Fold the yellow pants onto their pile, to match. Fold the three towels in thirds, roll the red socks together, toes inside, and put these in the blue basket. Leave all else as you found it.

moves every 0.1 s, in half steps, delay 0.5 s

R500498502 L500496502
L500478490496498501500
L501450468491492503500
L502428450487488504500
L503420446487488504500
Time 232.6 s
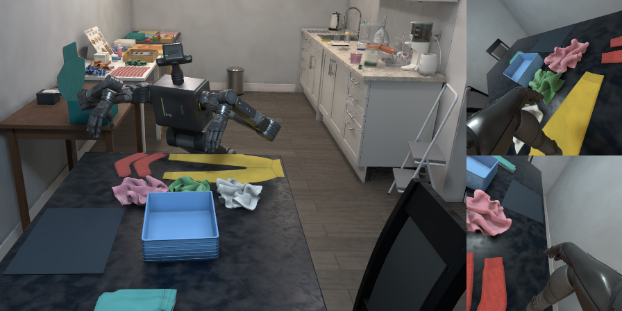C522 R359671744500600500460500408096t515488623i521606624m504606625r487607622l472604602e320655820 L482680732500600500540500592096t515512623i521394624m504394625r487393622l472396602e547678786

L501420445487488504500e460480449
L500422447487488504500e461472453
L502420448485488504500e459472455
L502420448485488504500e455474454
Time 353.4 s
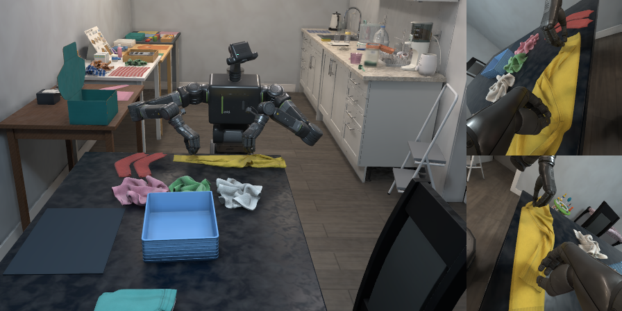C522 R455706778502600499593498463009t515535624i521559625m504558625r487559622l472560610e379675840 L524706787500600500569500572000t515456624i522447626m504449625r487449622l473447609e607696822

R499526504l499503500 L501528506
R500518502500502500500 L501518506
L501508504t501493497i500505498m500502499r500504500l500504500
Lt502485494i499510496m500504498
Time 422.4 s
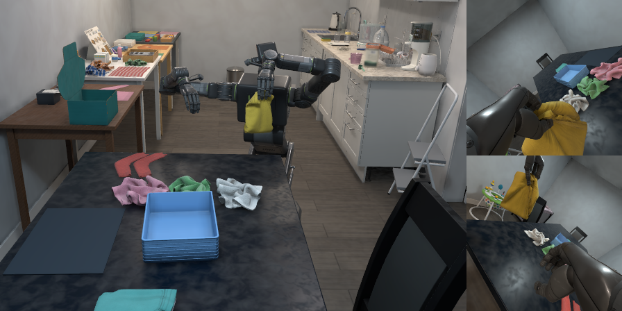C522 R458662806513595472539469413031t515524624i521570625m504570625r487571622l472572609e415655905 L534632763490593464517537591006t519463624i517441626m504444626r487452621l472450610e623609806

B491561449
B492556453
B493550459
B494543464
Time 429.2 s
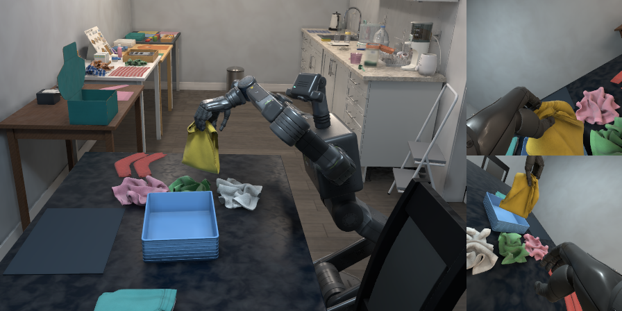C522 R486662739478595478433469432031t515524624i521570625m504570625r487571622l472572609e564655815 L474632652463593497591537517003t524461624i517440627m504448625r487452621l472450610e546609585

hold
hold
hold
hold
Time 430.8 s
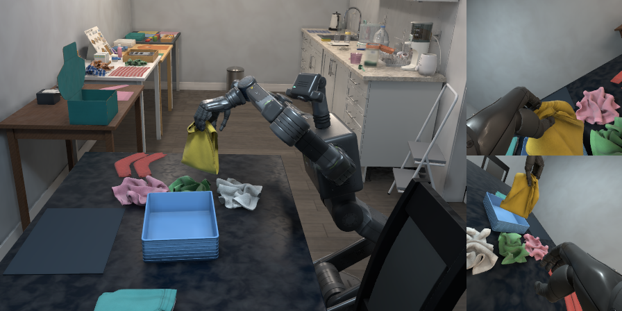C522 R486662738478595478433469432031t515524624i521570625m504570625r487571622l472572609e564655815 L474632652463593497591537517003t524461624i517440627m504448625r487452621l472450610e546609585

hold
hold
hold
hold
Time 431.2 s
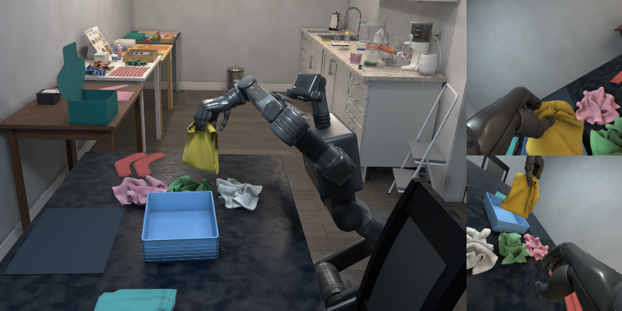C522 R486662738478595478433469432031t515524624i521570625m504570625r487571622l472572609e564655815 L474632652463593497591537517003t524461624i517440627m504448625r487452621l472450610e546609585

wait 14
B504504492
B513513475
B523522457
B529528446
B529527448
B524522457
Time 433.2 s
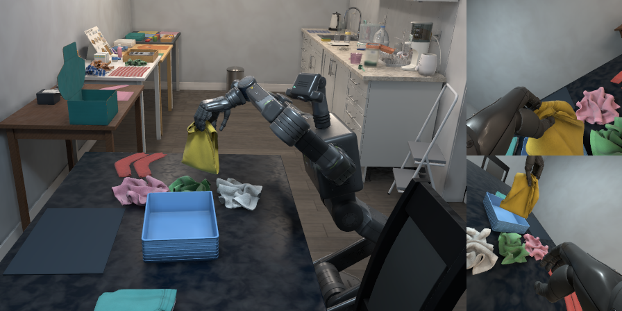C522 R486662738478595478433469432031t515524624i521570625m504570625r487571622l472572609e564655815 L474632652463593497591537517003t524461624i517440627m504448625r487452621l472450610e546609585

B513512476
hold
hold
hold
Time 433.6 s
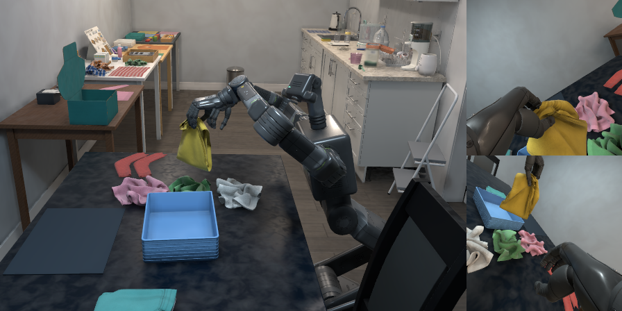C522 R486662743476595480427469440031t515524624i521570625m504570625r487571622l472572609e570655811 L465632658463593500593537508002t524461624i517440627m504448625r487452621l472450610e529609583

hold
hold
hold
hold
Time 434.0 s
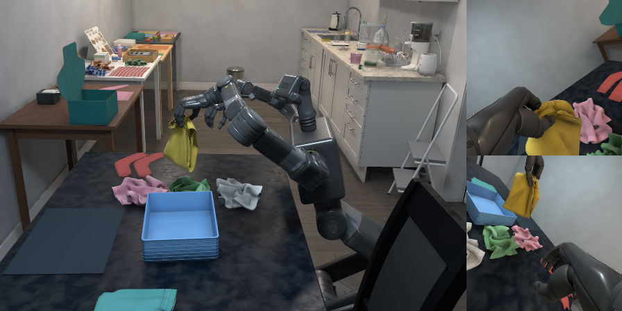C522 R484662746475595482422469446031t515524624i521570625m504570625r487571622l472572609e576655807 L456633663463593504593537500002t525461624i517440627m504448624r487452621l472450610e515609584

R504496499
hold
hold
hold
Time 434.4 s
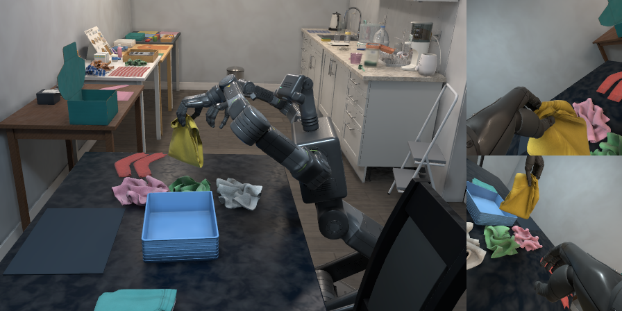C522 R485662747475595482422469446031t515524624i521570625m504570625r487571622l472572609e575655807 L457632664463593503593537500002t525461624i517440627m504448624r487452621l472450610e515609585

L497500459496504501500
L492500422491508503500t494474488i502521492m500506497
L490502399491508505500t494476489
L490502399489510504500t494477490i503519493e533532420
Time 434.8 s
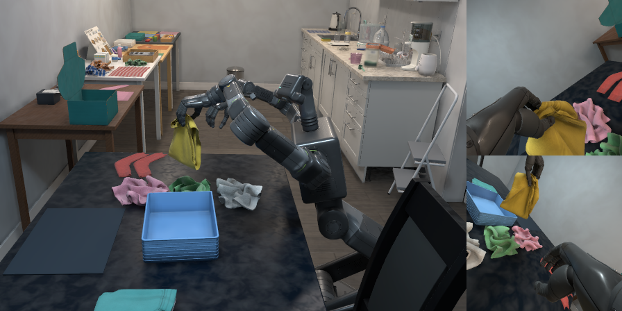C522 R485662747475595482422469446031t515524624i521570625m504570625r487571622l472572609e576655807 L457632664463593503593537500002t525461624i517440627m504448624r487452621l472450610e515609584

L490502401489510504500t494478491m501505498e537534425
L491500403489510504500t493479492e538538429
L489502403489508504500i499518494e538544431
L489502403489510504500r500501500e539544437
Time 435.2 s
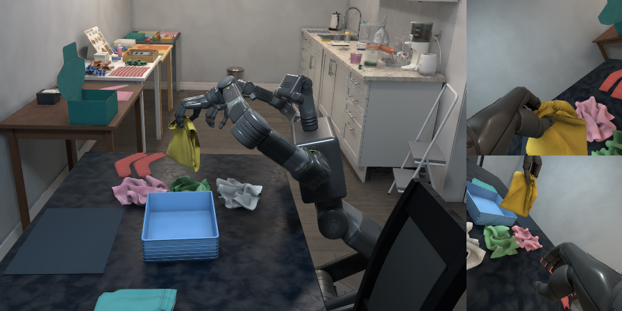C522 R485662747475595482422469446031t515524624i521570625m504570625r487571622l472572609e575655807 L456633657462593502593538497002t525461624i517440627m504448624r487452621l472451610e517611578

R502496498 L490502401489510504500e542544440
L491502403489510506500e543544446
L491504403487508506500
L489504403487508504500
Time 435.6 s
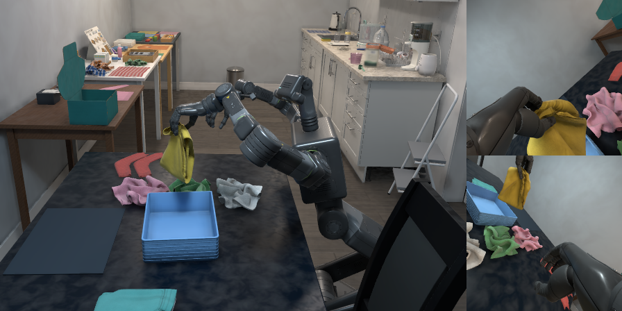C522 R485662746475595482422469446031t515524624i521570625m504570625r487571622l472572609e576655807 L454633637459591498591540488003t526462624i522440627m504447625r487452621l472451610e524619563

L487506407487510504500t492479492
L486508411485510506500
L486512413483510505500
L484512412483508505500
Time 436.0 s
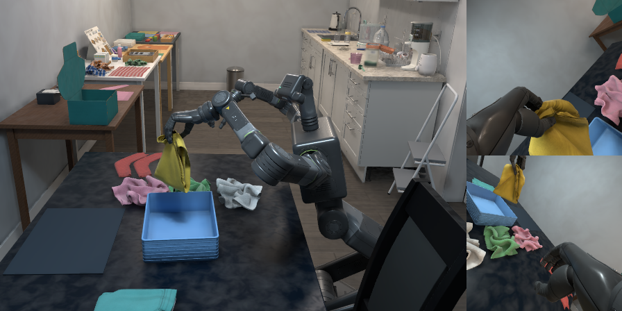C522 R485662746475595482422469446031t515524624i521570625m504570625r487571622l472572609e576654807 L451634617456590494588542479003t526462624i522440627m504447625r487453621l472451610e532627550

L484512414483510503500
L484512412483510505500
L484512412483510505500e529520486
L486514415483508505500
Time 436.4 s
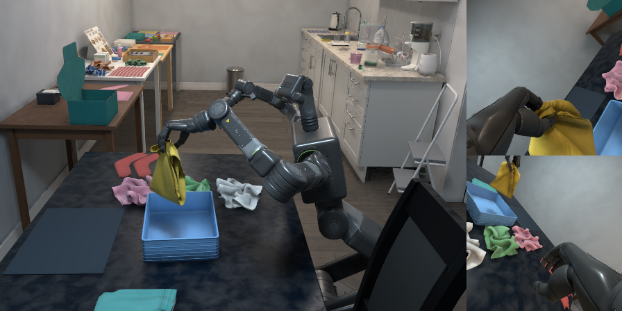C522 R485662746475595482422469446031t515524624i521570625m504570625r487571622l472572609e576655807 L448636599453587488585542469003t526462624i522440627m504447625r487453621l472451610e539637543

L486510415483508505500
L486512415483510505500
L486512415483510505500
L484512412483510505500
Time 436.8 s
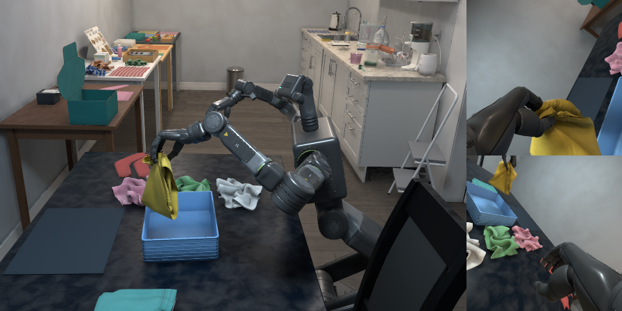C522 R485662746475595482422469446031t515524624i521570625m504570625r487571622l472572609e576655807 L444639580449584482582540459003t526461624i522440627m504447625r487453621l472451610e545643539

L484512412481510505500
L484512414481508503500
L480516422481508503500
L475520427481506503500
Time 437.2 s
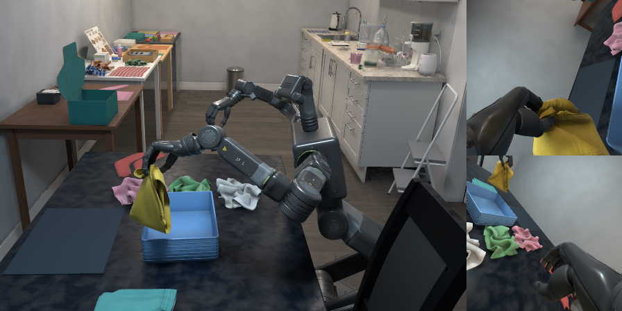C522 R485662746475595482422469446031t515524624i521570625m504570625r487571622l472572609e575655807 L441642563445580475578538450003t526461624i522440628m504447625r487453621l472451610e549647537

L473522429482506501500
L473522431482506501500e478490509
L473522429482506501500e474488510
L473522429481506503500e470490511
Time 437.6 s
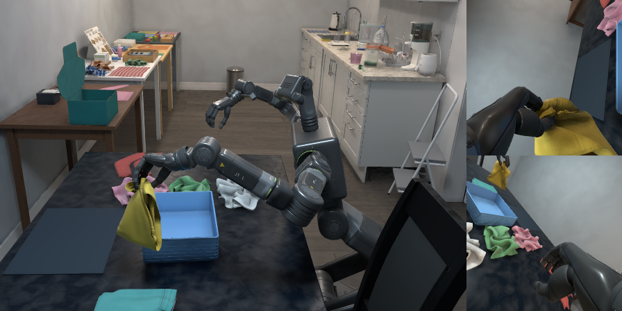C522 R485662746475595482422469446031t515524624i521570625m504570625r487571622l472572609e575655807 L437645545441575470573533440003t526461624i522440628m504447625r487453621l472451610e551650536

L473522429482506501500e461492516
L471522428482506501500e454492521
L471522428480506501500e445490528
L474520433482506501500
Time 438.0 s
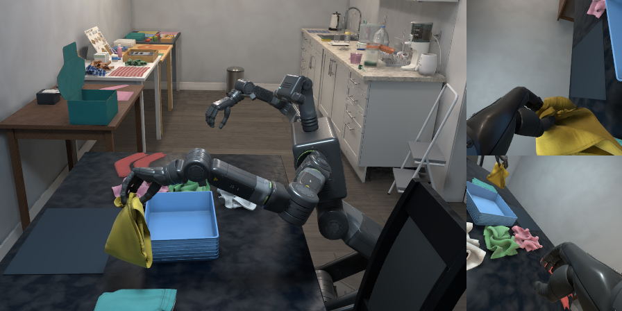C522 R485662746475595482422469446031t515524624i521570625m504570625r487571622l472572609e575655807 L431649530439571464570526434003t527461624i522440628m504447625r487453621l472451610e547649537

L485512457488504502500
hold
L502494498
hold
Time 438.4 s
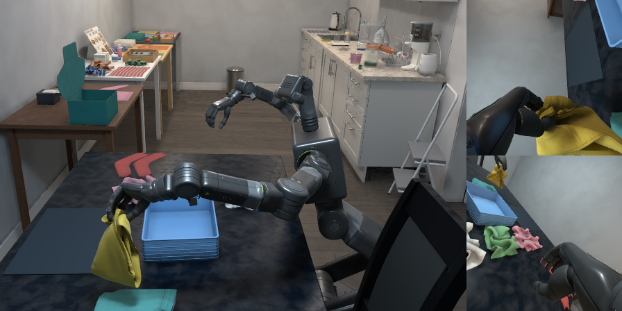C522 R485662746475595482422469446031t515524624i521570625m504570625r487571622l472572609e575655807 L425654515437566458567518428003t527461624i522440628m504447625r487453621l472451610e540647540

hold
hold
hold
hold
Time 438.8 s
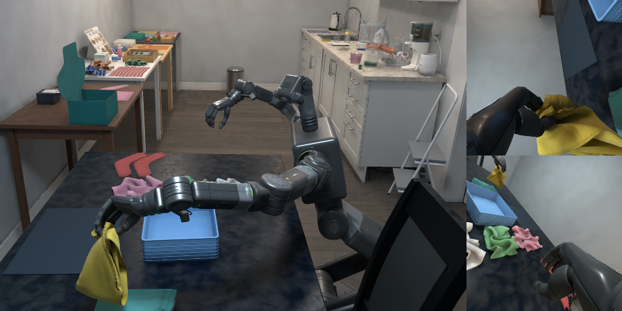C522 R485662746475595482422469446031t515524624i521570625m504570625r487571622l472572609e576655807 L421658505436562455565513425003t527461624i522440628m504448625r487453621l472451610e531646545

L503496505
hold
L503496505
hold
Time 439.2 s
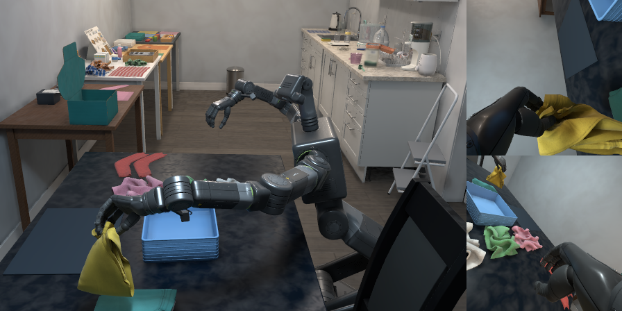C522 R485662746475595482422469446031t515524624i521570625m504570625r487571622l472572609e576655807 L421658505436562454565513425003t527461624i522440628m504448625r487453621l472451610e531646545

hold
hold
hold
hold
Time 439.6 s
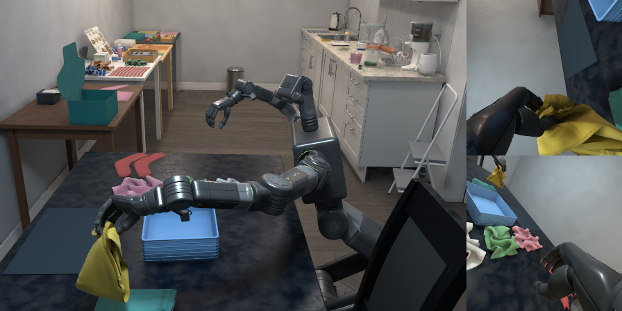C522 R485662746475595482422469446031t515524624i521570625m504570625r487571622l472572609e576655807 L421658505436562454565513425003t527461624i522440628m504448625r487453621l472451610e531646545

hold
hold
hold
hold
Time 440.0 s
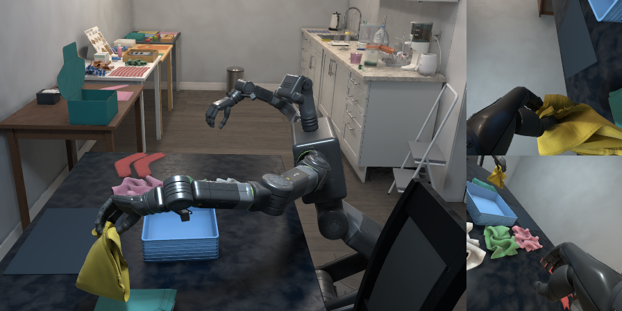C522 R485662746475595482422469446031t515524624i521570625m504570625r487571622l472572609e576655807 L421658506436562454565513425003t527461624i522440628m504448625r487453621l472451610e532646544

hold
hold
hold
hold
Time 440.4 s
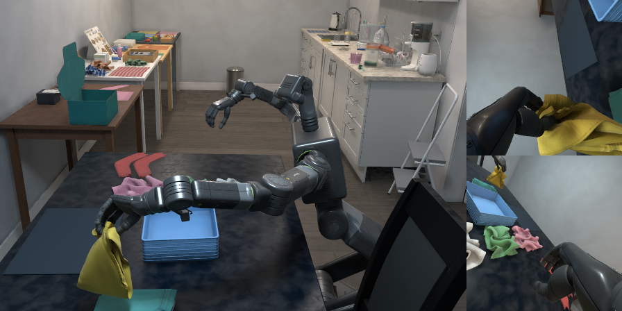C522 R485662746475595482422469446031t515524624i521570625m504570625r487571622l472572609e576655807 L421658506436562454565513425003t527461624i522440628m504448625r487453621l472451610e532646544

hold
hold
hold
hold
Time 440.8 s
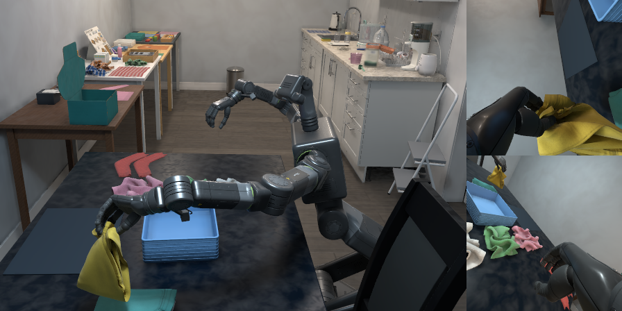C522 R485662746475595482422469446031t515524624i521570625m504570625r487571622l472572609e576655807 L421658506436562454565513425003t527461624i522440628m504448625r487453621l472451610e532646544

hold
hold
hold
hold
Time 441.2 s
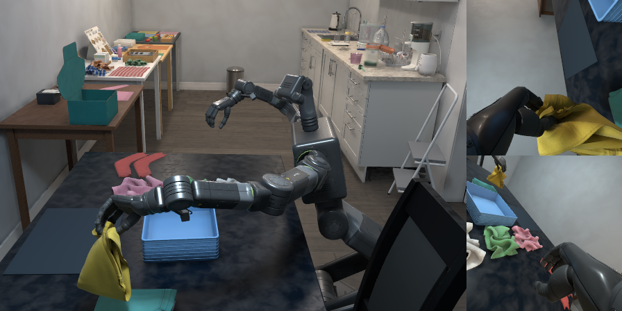C522 R485662746475595482422469446031t515524624i521570625m504570625r487571622l472572609e576655807 L421658506436562454565513425003t527461624i522440628m504448625r487453621l472451610e532646544

hold
hold
hold
hold
